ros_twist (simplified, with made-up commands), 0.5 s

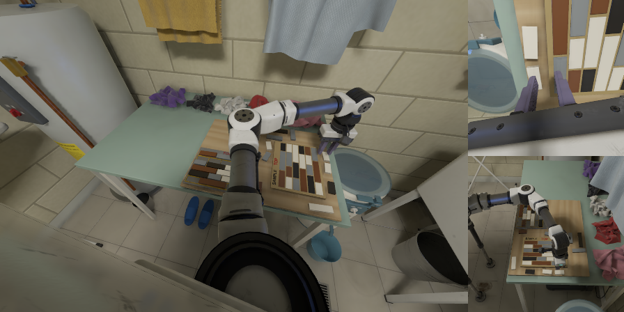R 779 -197 842, -1 0 -100, -24 97 0, 28. Base. Camera 244 24 1319, 62 20 -76, 31 -95 0

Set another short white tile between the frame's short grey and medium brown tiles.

twist: {linear: {x: 0.027, y: -0.039, z: -0.011}, angular: {x: -0.01, y: -0.01, z: -0.19}}
gripper: {position: 0.028}
cmd_vel: {linear: {x: 0.000, y: 0.000}, angular: {z: 0.000}}
